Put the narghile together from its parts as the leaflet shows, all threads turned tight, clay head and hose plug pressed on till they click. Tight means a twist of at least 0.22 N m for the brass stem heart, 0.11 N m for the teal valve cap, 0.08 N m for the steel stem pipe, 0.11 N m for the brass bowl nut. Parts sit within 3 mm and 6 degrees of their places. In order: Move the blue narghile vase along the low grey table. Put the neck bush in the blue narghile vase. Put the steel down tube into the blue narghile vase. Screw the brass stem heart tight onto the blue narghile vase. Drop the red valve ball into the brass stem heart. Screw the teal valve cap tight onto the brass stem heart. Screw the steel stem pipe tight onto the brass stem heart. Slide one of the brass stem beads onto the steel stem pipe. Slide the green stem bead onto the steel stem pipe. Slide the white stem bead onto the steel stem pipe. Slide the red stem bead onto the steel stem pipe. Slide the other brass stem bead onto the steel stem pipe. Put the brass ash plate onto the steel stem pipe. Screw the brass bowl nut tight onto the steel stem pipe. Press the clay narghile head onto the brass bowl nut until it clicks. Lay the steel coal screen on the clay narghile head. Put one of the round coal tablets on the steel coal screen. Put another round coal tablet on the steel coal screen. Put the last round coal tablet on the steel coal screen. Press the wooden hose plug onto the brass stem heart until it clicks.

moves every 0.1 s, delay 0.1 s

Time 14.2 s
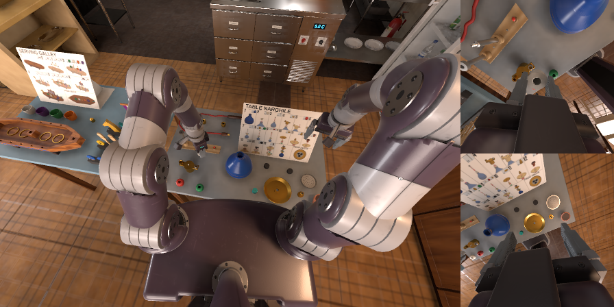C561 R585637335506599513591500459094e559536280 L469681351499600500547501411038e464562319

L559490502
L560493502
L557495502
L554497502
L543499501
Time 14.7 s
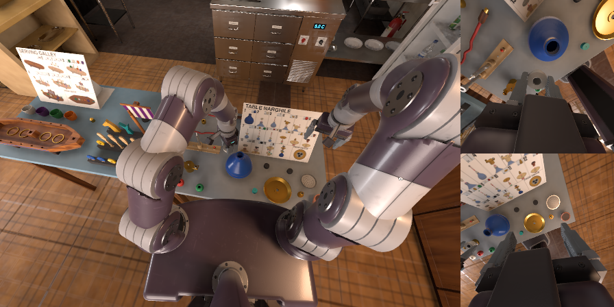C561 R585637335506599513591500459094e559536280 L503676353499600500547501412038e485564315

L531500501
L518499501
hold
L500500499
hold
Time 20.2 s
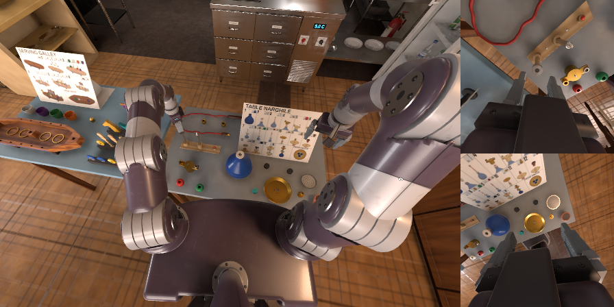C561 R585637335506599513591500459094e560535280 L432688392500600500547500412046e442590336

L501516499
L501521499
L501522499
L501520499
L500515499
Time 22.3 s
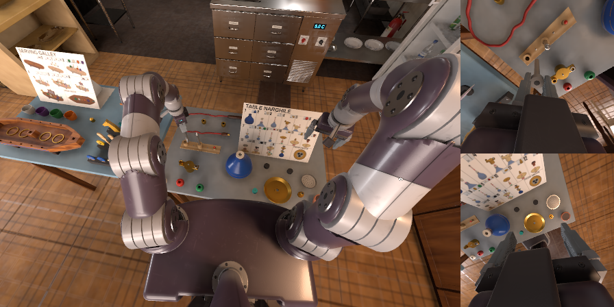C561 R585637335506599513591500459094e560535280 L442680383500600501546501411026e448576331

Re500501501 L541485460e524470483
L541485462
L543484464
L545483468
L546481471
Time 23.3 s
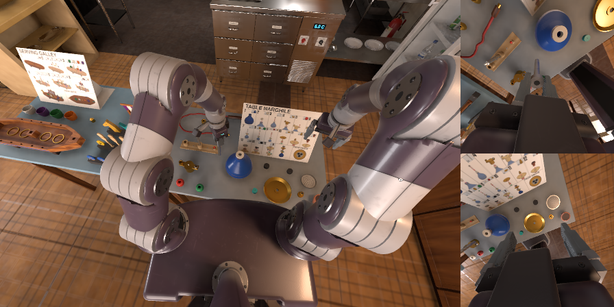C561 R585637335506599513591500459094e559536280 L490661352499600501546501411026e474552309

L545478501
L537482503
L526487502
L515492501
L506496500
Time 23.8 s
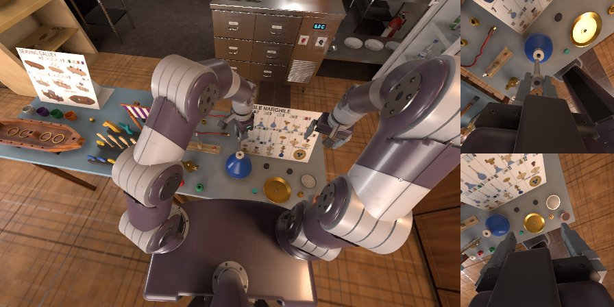C561 R585637335506599513591500459094e559536280 L512651353500600500546501411026e483552306

hold
hold
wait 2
L498499499
hold
L498499499
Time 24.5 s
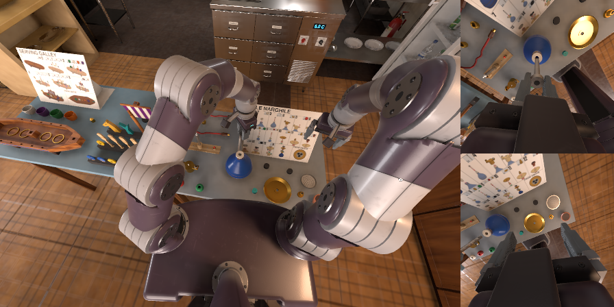C561 R585637335506599513591500459094e559536280 L513650353500600500546500411026e483552306

hold
hold
hold
L498507499499500500500
L497515499
L497518499
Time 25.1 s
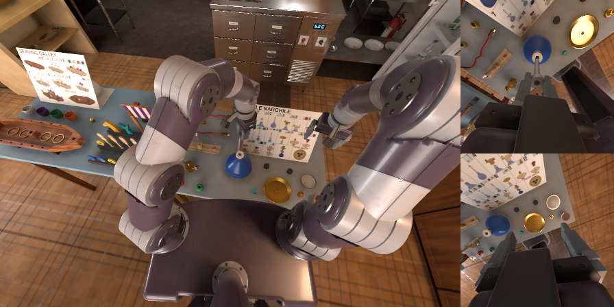C561 R585637335506599513591500459094e559536280 L513652353500600500546500411026e484553307

L497517498
L498513498
L498510498
L499508499
L499507499
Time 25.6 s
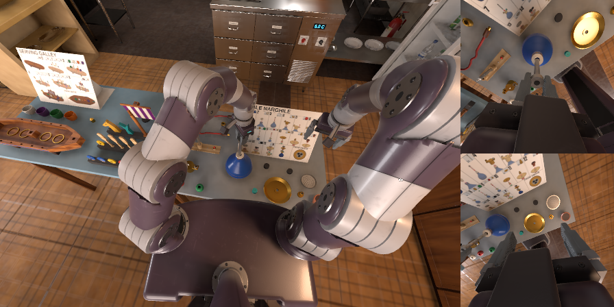C561 R585637335506599513591500459094e559536280 L512660353500600499546499411026e485556310

L499504499
hold
hold
L499510499
L499521499
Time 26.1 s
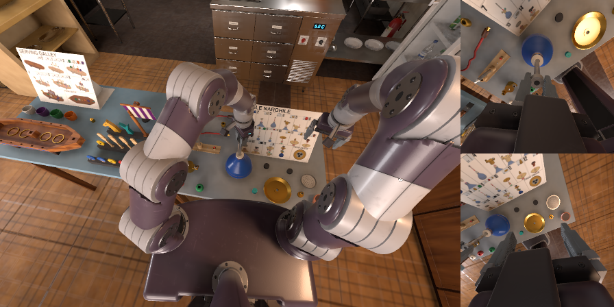C561 R585637335506599513591500459094e559536280 L512663353500600499546499411026e485558310

L499530499
L498535500500500500500
L498538499
L498537499
L499529499
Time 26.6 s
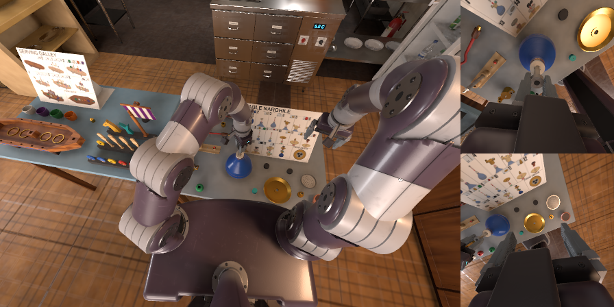C561 R585637335506599513591500459094e559536280 L512680353500600498546499411026e489568317

L499521499
L499512499
L499505499500500500516
L499501499
hold
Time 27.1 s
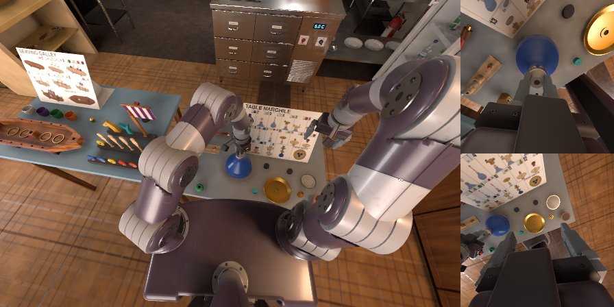C561 R585637335506599513591500459094e559536280 L512690353500600499546499411042e491576320

hold
L499498499
L499489499
L497479499500498500531
L487476499500488500500
L475480500500476500500
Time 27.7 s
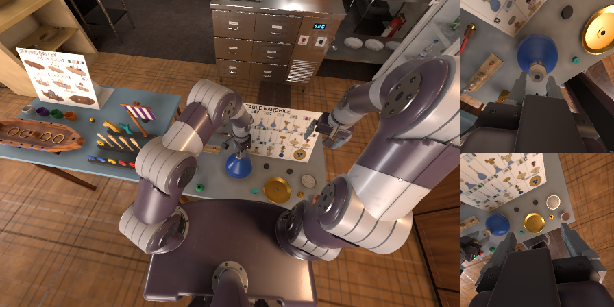C561 R585637335506599513591500459094e559536280 L511685353500600499549499413057e490573318

L462492500500468500500
L454504500500464500500
L453512499500465501500
L456516499500467501500
L463516499500463501500
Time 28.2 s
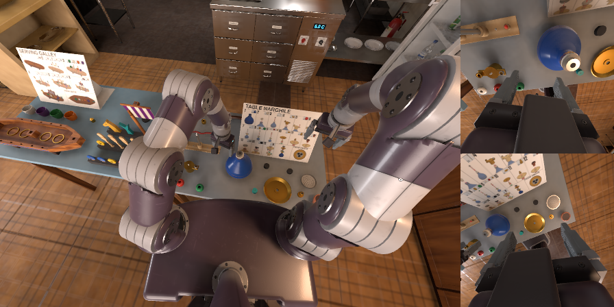C561 R585637335505599513591500459094e559536280 L490685353501600499590499457073e479567320

L470514499500457501500
L471514498500454501500
L470514499500454500500
L468515499500454500500
L466517499500454501500
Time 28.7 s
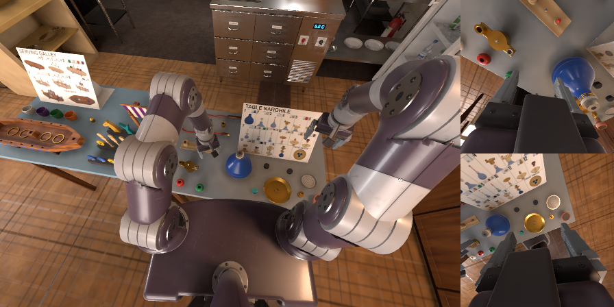C561 R585637335506599513591500459094e559536280 L471694353501600499589500545073e466573326

L465518500500455501500
L464519500501455501500
L462521499501454501500
L463520499500456500500
L467517499500461500500
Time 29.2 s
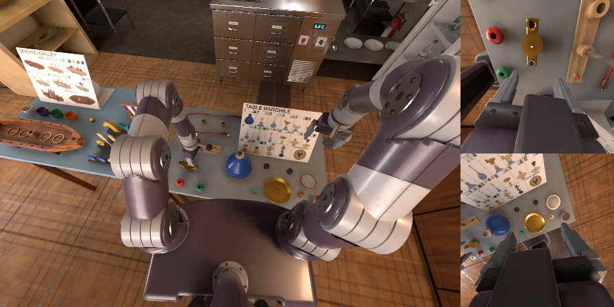C561 R585637335506599513591500459094e559536280 L454704353500600499532501595073e456580330

L472515499501467501500
L481510500501477501500
L488506499500486501500
L494502500501493501500
hold
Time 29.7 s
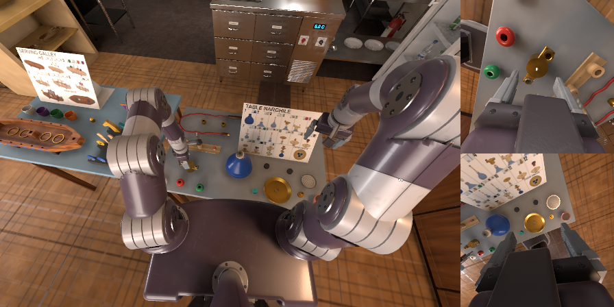C561 R585637335506599513591500459094e560536280 L443711353500600499485501599073e446587332

hold
hold
hold
hold
L501499499
hold
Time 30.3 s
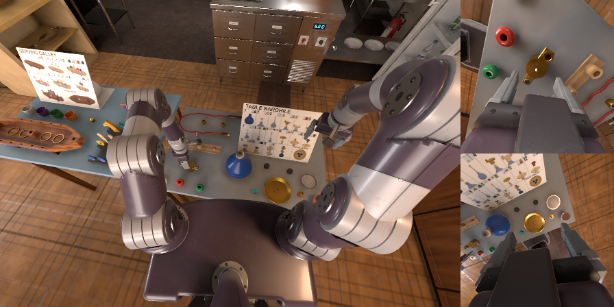C561 R585637335506599513591500459094e560536280 L443711353500600500484500599073e446587332

hold
hold
L499511499
L499522498
L499527498
L499527498
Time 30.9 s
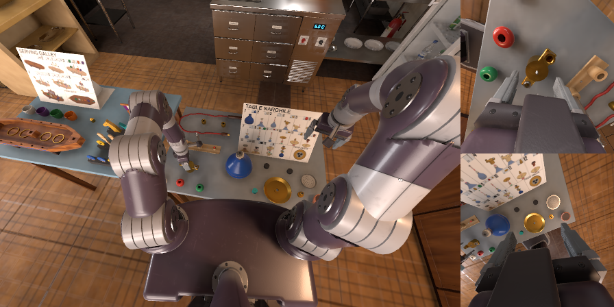C561 R585637335506599513591500459094e559536280 L443715353500600500484500599073e446591333

L499525499500499500500
L500521499500499500460
L500512499500500500460
L500503499501501500460
L500500499501500500490
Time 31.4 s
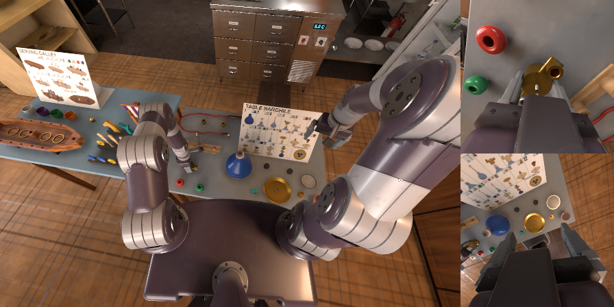C561 R585637335506599513591500459094e560536280 L442727353500600499484501599055e445603335

L500499499500500500490
L501489499500500500490
L504476499501501500500
L517465499500508500500
L531461498499515500500
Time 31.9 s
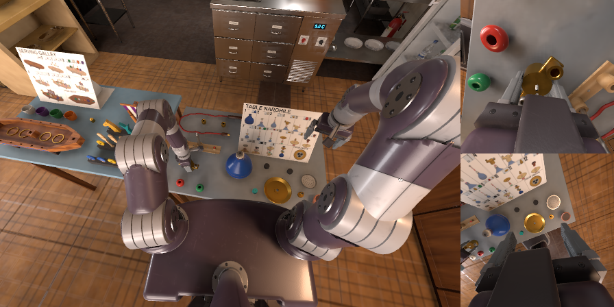C561 R585637335506599513591500459094e560536280 L443723352500600500484500599055e446598334

L541461497499519500500
L546464497500520499500
L548465498500522499500
L547465498499522499500
L547465497499522499500
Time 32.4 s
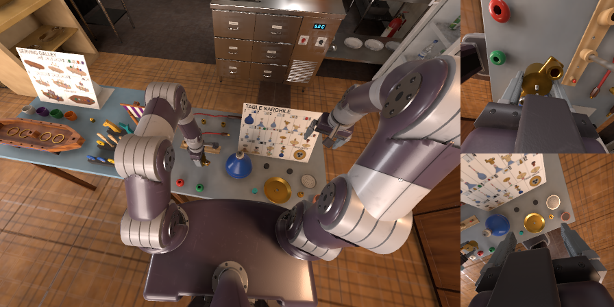C561 R585637335506599513591500459094e559536280 L467701352499600501523500597055e466577327

L548466496500522499500
L548465497500522499500
L547465497499521499500
L544468498499520499500
L539472498500518499500
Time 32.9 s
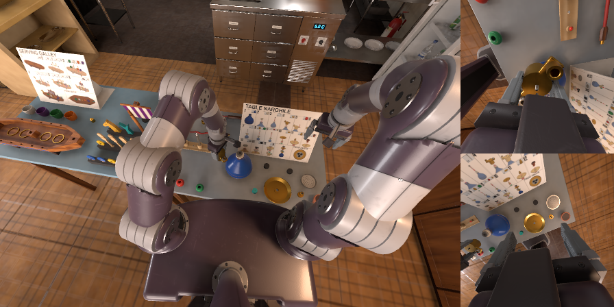C561 R585637335506599513591500459094e559536280 L492683350500600500560500580055e480565317

L528479498500513500500
L517486498500508500500
L508492499
hold
hold
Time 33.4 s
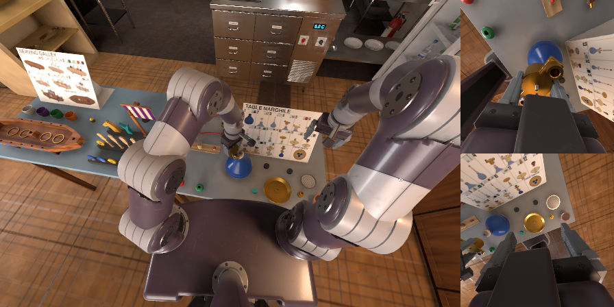C561 R585637335506599513591500459094e559536280 L503675350500600500572500569055e484562314

hold
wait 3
L498499499
hold
hold
hold
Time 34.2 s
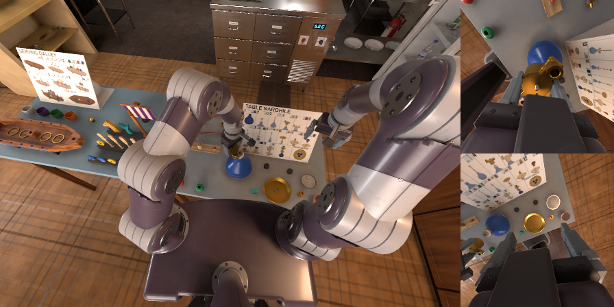C561 R585637335506599513591500459094e559536280 L503676350500600500572500569055e484562314

L509503502
L518508505
L520512506
L517513505
L510513502500500499500
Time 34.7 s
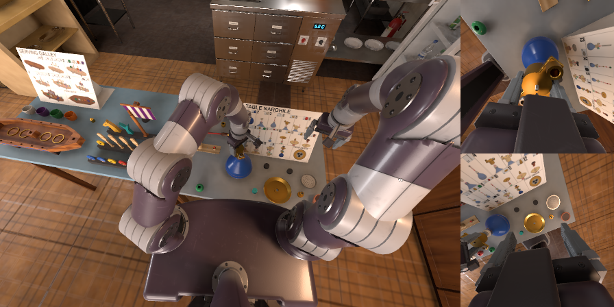C561 R585637335506599513591500459094e559536280 L511681352499600500572501569055e489569316

L503511500
L499506499
hold
hold
hold
L500501499
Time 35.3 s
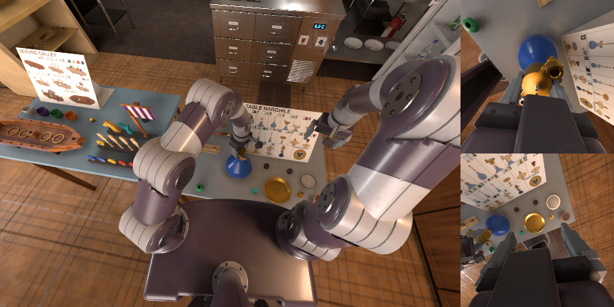C561 R585637335506599513591500459094e559536280 L512684353500600500572500569055e490571318

L500503500
L499505500
L499505499
L499503498
hold
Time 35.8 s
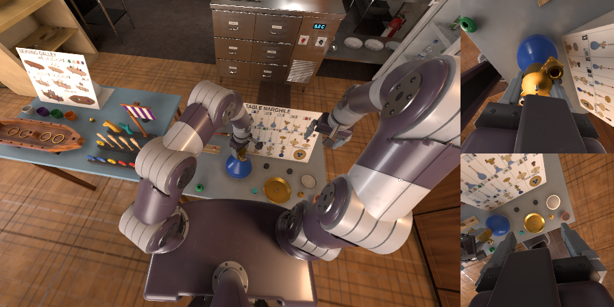C561 R585637335506599513591500459094e559536280 L512687353500600500572500569055e491573318

hold
hold
L499501499
L499503499
L500504499
L500504499500504500500
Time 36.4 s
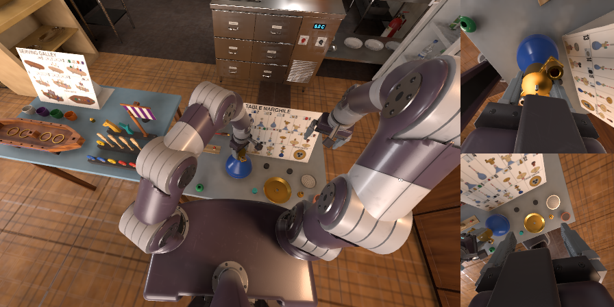C561 R585637335506599513591500459094e559536280 L512688353500600500572500569055e491574319

L499502499500524500500
L499501499501545499500
L499501499501554499500
L499501499501555499500
L499501499501556499500
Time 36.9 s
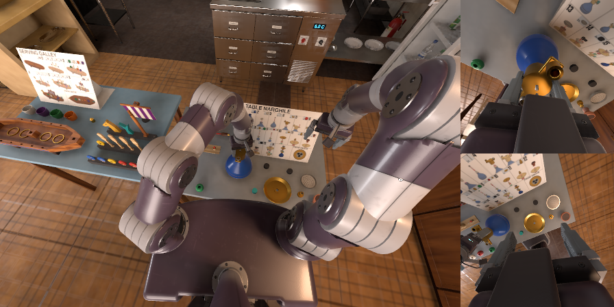C561 R585637335506599513591500459094e559536280 L512689353499600499600501510055e491575319

L499501499501556499500
L499501499500556499500
L499501499500556499500
L499501499500556499500
L499501499500555500500
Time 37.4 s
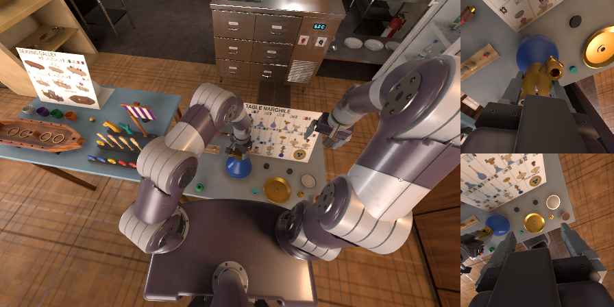C561 R585637335506599513591500459094e559536281 L512689353500600500557500418055e491575319

L499501499500556500500
L499501499500556500500
L499501499501556500500
L499501499501556500500
L499501499501557499500
